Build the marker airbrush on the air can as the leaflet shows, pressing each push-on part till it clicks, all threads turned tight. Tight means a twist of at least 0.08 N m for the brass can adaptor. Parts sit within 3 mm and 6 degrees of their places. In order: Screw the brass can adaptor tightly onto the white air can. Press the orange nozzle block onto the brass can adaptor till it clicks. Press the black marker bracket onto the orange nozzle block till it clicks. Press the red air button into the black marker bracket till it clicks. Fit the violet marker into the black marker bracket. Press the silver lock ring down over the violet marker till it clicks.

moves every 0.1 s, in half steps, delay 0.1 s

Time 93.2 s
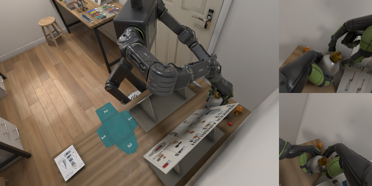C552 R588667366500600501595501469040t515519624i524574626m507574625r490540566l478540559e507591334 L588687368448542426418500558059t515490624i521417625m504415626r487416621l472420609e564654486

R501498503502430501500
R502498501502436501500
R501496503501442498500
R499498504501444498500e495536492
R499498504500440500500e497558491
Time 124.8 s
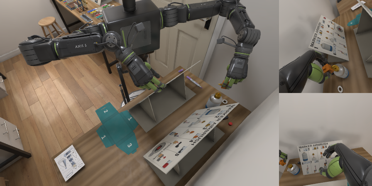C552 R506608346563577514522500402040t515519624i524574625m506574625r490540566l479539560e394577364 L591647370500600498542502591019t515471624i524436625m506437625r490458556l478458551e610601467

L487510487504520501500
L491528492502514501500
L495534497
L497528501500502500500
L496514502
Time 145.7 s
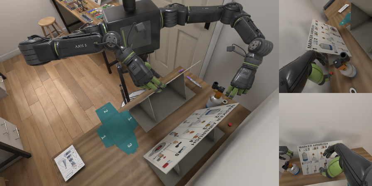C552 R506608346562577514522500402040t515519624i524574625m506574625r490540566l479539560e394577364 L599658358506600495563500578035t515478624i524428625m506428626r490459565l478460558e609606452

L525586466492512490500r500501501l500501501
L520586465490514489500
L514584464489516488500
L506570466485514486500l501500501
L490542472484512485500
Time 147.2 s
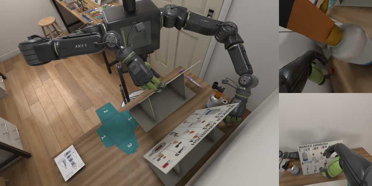C552 R506608346563577514522499402040t515519624i524574625m506574625r490540566l479539560e394576364 L604691342522594474577500564035t515479624i524428625m506428626r490460566l479461560e604621438

L505526492
L505530492
L505526492t500495500i500504500m500506500
L502520494
L502514497t500495500i500504500m500506500
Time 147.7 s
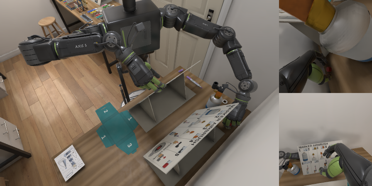C552 R506608346562577514522500402040t515519624i524574625m506574625r490540566l479539560e394576364 L606699339521594474577500564028t515475624i524431625m506432626r490460566l479461560e601626433

L500508500t500496500i500505500m500506500
Lt500496500m500506500
Lt500496500i500504500m500506499
Lt500496500i500505500m500506500
Lt500496500i500505500m500505500
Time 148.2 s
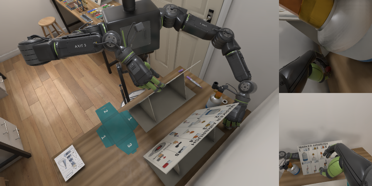C552 R505608346563577514522499402040t515519624i524574625m506574625r490540566l479539560e394576364 L605699338521594473577501564017t515470624i524435625m506440625r490460566l479461560e600627433

Lt500495500i500505500m500505500
Lt499500500i500507500m500501500
Li500507499m500500499
Li500508499
L501504506i500508499
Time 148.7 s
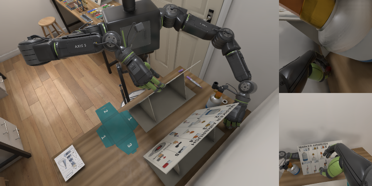C552 R506608346563577514522499402040t515519624i524574625m506574625r490540566l479539560e394576364 L605699338521594473577501564013t515469625i524440626m506443626r490460566l479461560e600627433

L498502503t501493498i499503499m500503499
L498500503t502487496i499504498m500505498r500500498l500500498
L498498503t503481494i498505497m500507497r500500497
L496494502t503483495i498507497l501500497
L496492502t502489497i498506498m500504498r500500497
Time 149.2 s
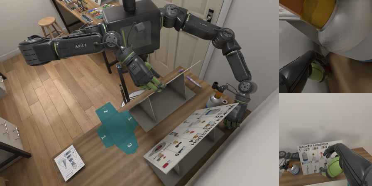C552 R506608346562577514522500402040t515519624i524574625m506574625r490540566l479539560e394576364 L605699338522594474577500564009t515467624i524441626m507444625r490460564l479461558e600627433

L495488504t501491498r500500497l501500498
L496484507l500500498
L497486505r500500497l500500498
hold
Lt501489497i499507498r500499497l500499498
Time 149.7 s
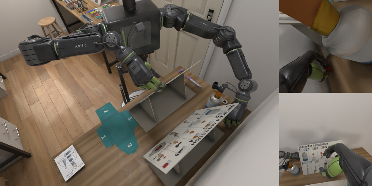C552 R506608346563577514522499402040t515519624i524574625m506574625r490540566l479539560e394576364 L605696339522594474577500564010t515467624i524441626m507444625r490460560l479460555e601625434

hold
L496494502
L493476507r499499498l500499498
L492452516e516470520
L493430526e522456529
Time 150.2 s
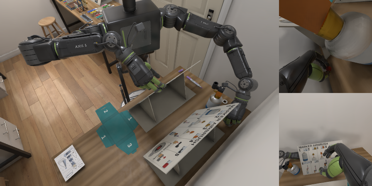C552 R506608346563577514522500402040t515519624i524574625m506574625r490540566l479539560e394576364 L604693340522594474577500564010t515467624i524441626m507444625r490459557l478459552e602624435

L497414534r500498499
L502406542502500501500
L507404545
L507404545503500499500t501487496i499508497m499505498
L505404544t501486496m499506498
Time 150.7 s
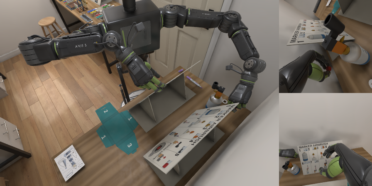C552 R506608346563577514522499402040t515519624i524574625m506574625r490540566l479539560e394576364 L605670350522594474577500564010t515467624i524441626m507444625r490457556l478459551e608612448

L495402540503498502500t502485495i498509497e508466539
L480402535503496502500i498508497e502466530
L455412521503492502500i498509497
L432424509502488501500t502487496i498510496
L417438499502484501500
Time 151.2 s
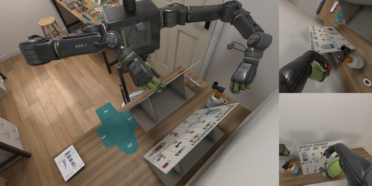C552 R506608346562577514522499402040t515519624i524574625m506574625r490540566l479539560e394577364 L599645359522595477573500568007t515465624i525440626m506447624r490457556l478459551e610604458

L417452499502482501500t502489497m500502499
L450472522498486499500t502488496
L488494547498490496500t502489497i497510497
L509518544499492497500t502490497i497509497m500501499
L510536528499496497500t502489497i497510497
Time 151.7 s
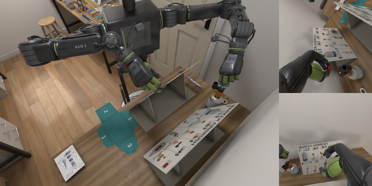C552 R506608346563577514522500402040t515519624i524574625m506574625r490540566l479539560e394577364 L586638364526594479564499577007t515466624i525440626m506447624r490457556l478459551e610601462

L504538512t502490497
L499532502t502492498i498510497m500500501
L497516501
L496504502
Lm500499500
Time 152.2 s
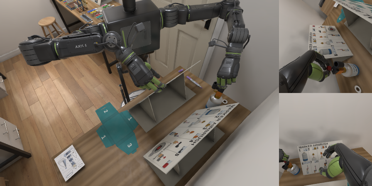C552 R506608345563577514522500402040t515519624i524574625m506574625r490540566l479539560e394577364 L588646366527594480563498577007t515466624i524440626m506447624r490457556l478459551e610604466

hold
hold
L498498503492500497500
L498500506483500496500
L501502510478500497500
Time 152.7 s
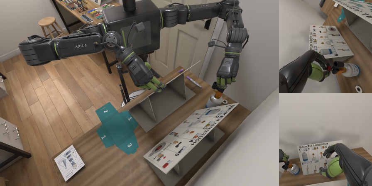C552 R506608346563577514522500402040t515519624i524574625m506574625r490540566l479539560e394577364 L588646367528593476563501577007t515466624i524440626m506447624r490457556l478459551e610604467

L501502510474500495500
L500504512473500494500
L498504511474500495500
L498502506479500496500
L497502505485500497500
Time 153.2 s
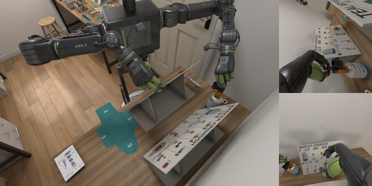C552 R506608346563577514522499402040t515519624i524574625m506574625r490540566l479539560e394577364 L589647368532583455564516575007t515466624i524440626m506447624r490457556l478459551e608606479

L498500503
hold
hold
L499498502498500499500
L497502501
L497504501
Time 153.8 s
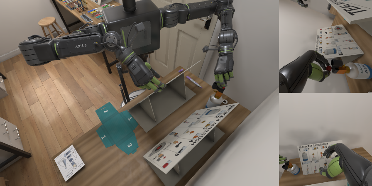C552 R506608346563577514522500402040t515519624i524574625m506574625r490540566l479539560e394577364 L589647368533581451564519574007t515466624i524440626m506447624r490457556l478459551e608606482

L497502501
L497502501
L497504501t501491498m501498501
hold
hold
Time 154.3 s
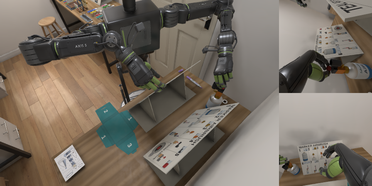C552 R506608346563577514522499402040t515519624i524574625m506574625r490540566l479539560e394577364 L589649368533580451564519574007t515466624i524440626m506447624r490457556l478459551e608606481

hold
L499502502499500502500
L499504502499500504500t501494498i498508497m500499500
Lt500498499i499503499m500499500
Lt500501500i500499500
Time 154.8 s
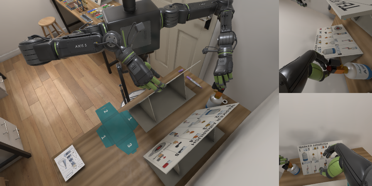C552 R506608346563577514522499402040t515519624i524574625m506574625r490540566l479539560e394577364 L589650368532581451563521574008t515466624i524440626m506447624r490457556l478459551e608606482

Lt500503500i500497500m500496500
Lt500505500i500495500m500494501
Lt500509500i500492499m500486501r500502504l500501501
Lt500506500i499495499m500489501l501502505
Lt500503500r500502507l500501504
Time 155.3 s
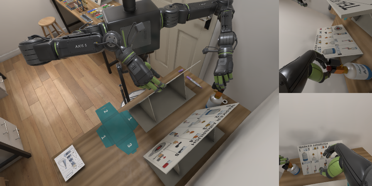C552 R506608346563577514522499402040t515519624i524574625m506574625r490540566l479539560e394577364 L589650368531581451563521574020t515471624i524434626m506440625r490457556l478459551e608606482

L496498502i500501500r500500504l500501503
Lt500499500i500501500r500500502l500500502
Lr500500502
Lr500500502l501500502
L499494502r500500502
L500488500505500503500r500500502l500500502
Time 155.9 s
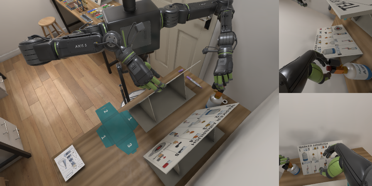C552 R506608346563577514522499402040t515519624i524574625m506574625r490540566l479539560e394577364 L589650368531581451563521574026t515474624i524432625m506432625r490459564l478460557e608606482

L499484497510500507500l500500502
L499486494518502509500r500501501
L499490494523504512500
L502492494526504515500
L502492494528504516500
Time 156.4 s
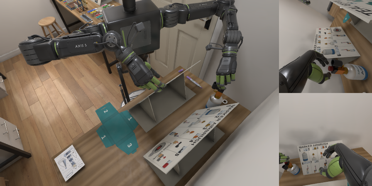C552 R506608346563577514522499402040t515519624i524574625m506574625r490540566l479539560e394577364 L589648368524589461563516576026t515474624i524432625m506432625r490460566l479461559e609606477

Re500500500 L500492493530504517500e504488453
L500494493528502516500
L500494493525502514500
L501494496522502514500
L501494496518502512500
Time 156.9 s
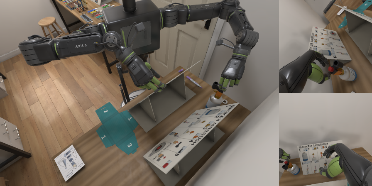C552 R506608346563577514522499402040t515519624i524574625m506574625r490540566l479539560e394577364 L589647366509598485564506577026t515474624i524432625m506432625r490460566l479461560e610604465

L499496497516502508500t500495500i500505500m500505500
L498498499513502506500
L498496499508500505500t500495500i500505500m500505500
L498498499505500503500t500496500i500505500m500505500
Lt500496500i500505500m500505500
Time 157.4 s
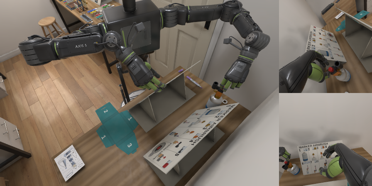C552 R506608346563577514522499402040t515519624i524574625m506574625r490540566l479539560e394576364 L589647366500600499565501576017t515469624i524437625m506437625r490460566l479461560e609603457

L497500501t500496500i500505500m500505500
L496500502t500496500i500505500m500505500
Lt500495500i500505500m500505500
L499500502t500495500i500506500m500505500
L499506502t500495500i500505500m500505500
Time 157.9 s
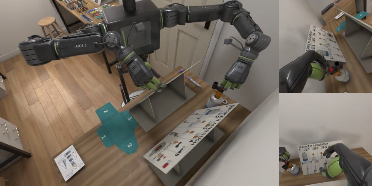C552 R506608346563577514522499402040t515519624i524574625m506574625r490540566l479539560e394576364 L589647366499600500565501576003t515463624i524445626m506445625r490460566l479461560e609603457

L497514501i500502500m500501500
L496518502t501495498i499503499m500502499
L498526503t502489496i499505498m500504498r500500497l500500498
L499530502t502485494i498506497m500506497l501500497
L499532502r500500497
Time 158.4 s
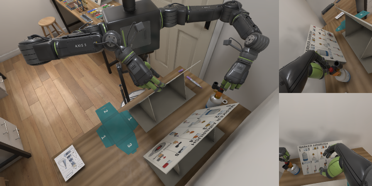C552 R506608346563577514522499402040t515519624i524574625m506574625r490540566l479539560e394577364 L589649366499600498565502576000t514461625i524449625m506449625r490460565l478461559e609604457

L499534504r500500497l501499497
L501532503r500500497
L501520503
L501508503r500500497l500500498
L499496502
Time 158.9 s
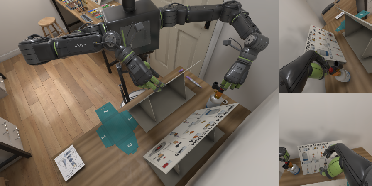C552 R505608346563577514522499402040t515519624i524574625m506574625r490540566l479539560e394577364 L589649366500600499565501576000t513461624i523449625m507451624r490460561l479460555e609604457

L499486502
L498484503m499503498r500499498l500499498
hold
Li499505498
Lr499499499l500499499
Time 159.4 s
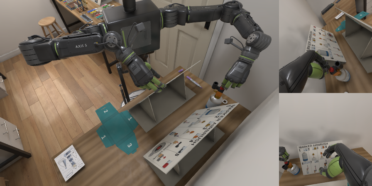C552 R506608346562577514522500402040t515519624i524574625m506574625r490540566l479539560e394576364 L589647366499600500565501576000t514458623i523450625m506450624r490459557l479459552e609603457

L497494501
L497474501t502496498i500499500m500499499r500500501l500500501
L501454503t501509500i502489501m500488501r500501503l501502504e498480499
L518454524504502505500t501518501i501483501m500482501r500501508l500502505e500484507
L534470546506506509500t500519501i500484500m500483501l500501503
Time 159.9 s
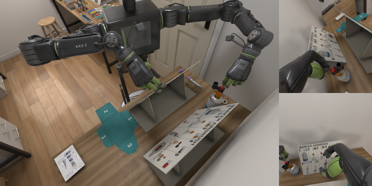C552 R506608346562577514522500402040t515519624i524574625m506574625r490540566l479539560e394577364 L590642366499600500565501576000t515458623i524447625m506447624r490459558l478459553e609601457

L538506563505510510500t500512501i499489500l500500502
L531540573505514508500r500500502l500500502
L516560577504516505500r500500502
L499566578502516501500i500499500l500500502
L488568578498516499500
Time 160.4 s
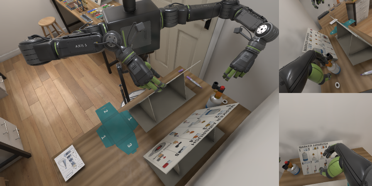C552 R506608346562577514522499402040t515519624i524574625m506574625r490540566l479539560e394576364 L598647383492600504572502569031t515477624i523430625m506430625r490460565l478460557e610604468

L484568576495516497500l501500501
L481568573495516497500
L478568574496516495500l501501501
L474566574496514495500
L469566573495514497500
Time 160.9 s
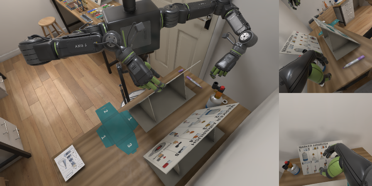C552 R506608346563577514522499402040t515519624i524574625m506574625r490540566l479539560e394577364 L594666404496600502582502557032t515477624i523430625m506430625r490460566l479460559e607606486

L461562570497510498500
Re501502498 L451554561498506496500e482498543
L438538541499496497500
L432522520499488497500
L443524511501488498500
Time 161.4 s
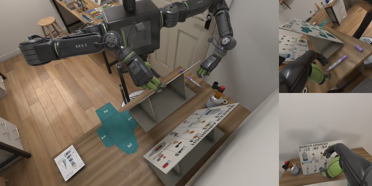C552 R506608346562577514522500402040t515519624i524574625m506574625r490540566l479539560e394577364 L582682420499600499585501552032t515477624i523430625m506430625r490460566l479461560e602605498

L462530504500492500500
L480532501
L493530500500498500500
L497516501
hold
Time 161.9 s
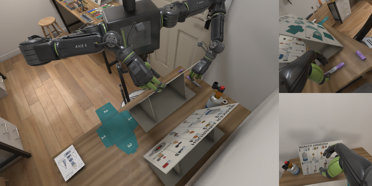C552 R506608346562577514522500402040t515519624i524574625m506574625r490540566l479539560e394577364 L574691421500600500582500558032t515477624i523430625m506430625r490460566l479461560e603605496

hold
L497512501
L497528501
L497530501
L500526500500500500500t500495500i500505500m500504500
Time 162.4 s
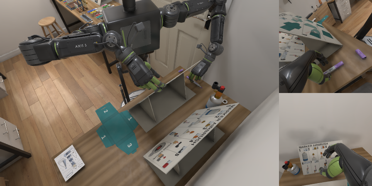C552 R506608346563577514522499402040t515519624i524574625m506574625r490540566l479539560e394577364 L573694421500600500582500558032t515477624i523430625m506430625r490460566l479461560e604606494

L497522501
L497514501t500495500m500504500
L497506501t500495500i500505500m500504500
Lt500496500m500504500
Lt500495500i500505500m500504500
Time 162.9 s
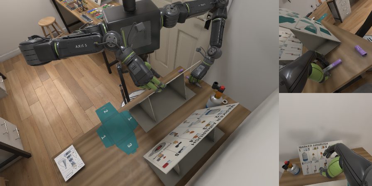C552 R506608346562577514522499402040t515519624i524574625m506574625r490540566l479539560e394577364 L574700421500600500582500558021t515471625i523435625m506434625r490460566l479461560e605607491

Lt500495500i500505500m500504500
Lt500495500i500505500m500504500
Lt499494499i500505500m500504500
Lt499498499i500500499m500504500
Lt500496499i500502499m501500500
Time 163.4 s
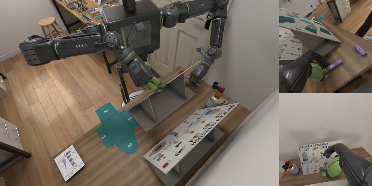C552 R506608346563577514522499402040t515519624i524574625m506574625r490540566l479539560e394577364 L574700421500600500582500558012t515468625i524442626m506440625r490460566l479461560e605607491

L497496501t500490498i499504499m500502499r500500499l500500499
L499476502t501485496i499507499m500504498r500500497l500500497
L498452499502498501500t501483494i498509497m499507496l501500497
L504442486508488503500r500500497
L510444473514480504500t502484495i498510496m499508496r500500497l501499498
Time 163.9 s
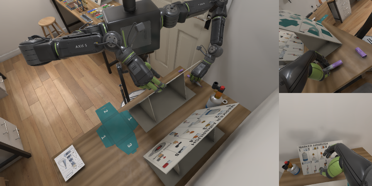C552 R506608346562577514522500402040t515519624i524574625m506574625r490540566l479539560e394577364 L574695421499600501581500558010t515466625i524442626m506440625r490460564l479461557e604606494

L513458465518474509500m500508497l500500498
L515472462520470510500r500500497l500500498
L517480463518470512500r500500497l500500498
L516482465517470511500
L514480468516470513500r500499497l500499498
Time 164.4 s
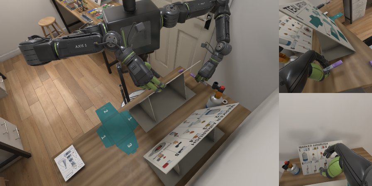C552 R506608346563577514522500402040t515519624i524574625m506574625r490540566l479539560e394577364 L578685412489598515565496576010t515466625i524442626m507441625r490460560l479461554e606606489

L510474470515470514500
L510470473513470516500
L510466473513470516500t503483495r500499499l500499499
L509462475512470518500
L506458476511470519500
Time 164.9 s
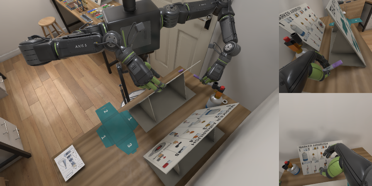C552 R506608346563577514522499402040t515519624i524574625m506574625r490540566l479539560e394577364 L581678404469592523541491591009t515466625i524442626m507441625r490459557l478459552e607607484

L505456477509470520500r499499499l500499499
L504454479509472520500
L505452482507472522500
L504452483505470522500
L504450483505470522500
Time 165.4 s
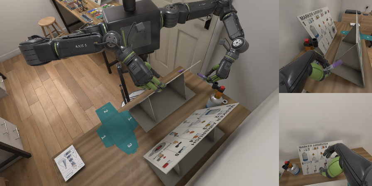C552 R506608346563577514522499402040t515519624i524574625m506574625r490540566l479539560e394577364 L582665397444581518514488598009t516466625i524442626m507441625r490458556l478458551e607606485

L501448484505470522500
L501448484502472523500
L501448484500472522500
L501448484500470522500
L500448486497470522500
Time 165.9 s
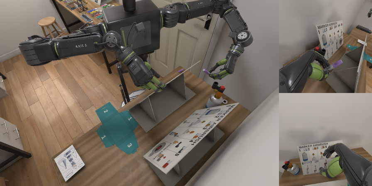C552 R506608346563577514522499402040t515519624i524574625m506574625r490540566l479539560e394577364 L582652392426568503491487599009t516466625i524442626m507441625r490458556l478458551e606606489

L500450486497470522500e492504523
Re503504499 L500452486497472522500e491506521
L500454486495472523500
L501456484493470522500
L501458484493470522500
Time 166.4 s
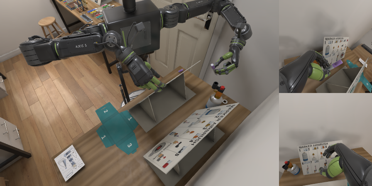C552 R506608346563577514522499402040t515519624i524574625m506574625r490540566l479539560e394577364 L583637386416548476465485592009t516466625i524442626m507441625r490458556l478458551e603606496

L499458483493470522500
L498462484491470521500
L501466484489472521500
L502470482489472521500
L500474481489470521500
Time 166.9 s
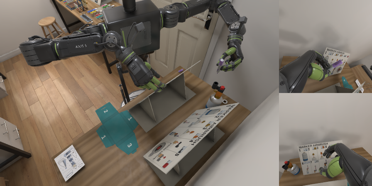C552 R506608346563577514522499402040t515519624i524574625m506574625r490540566l479539560e394577364 L584627381418530452446483582009t516466625i524442626m507441625r490458556l478458551e602605499

L501480479488470518500
L503484481488472518500
L502492482487474516500
L499500483489476514500
L499512487490480512500
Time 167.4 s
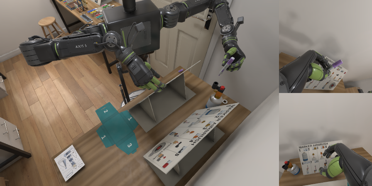C552 R506608346563577514522499402040t515519624i524574625m506574625r490540566l479539560e394577364 L586622374430509429429480567009t516466625i524442626m507442625r490458556l478458551e602603499

L499522490492486509500
L499526494495492504500e507508485
L497528501
L496518502
hold
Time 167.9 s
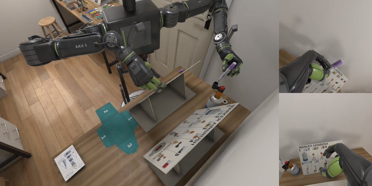C552 R506608346562577514522499402040t515519624i524574625m506574625r490540566l479539560e394577364 L586628371438500421423479560009t516466625i524442626m507442625r490458556l478458551e603605496

hold
hold
L499500504499504502500
L501506506498508506500
L498516506498508506500
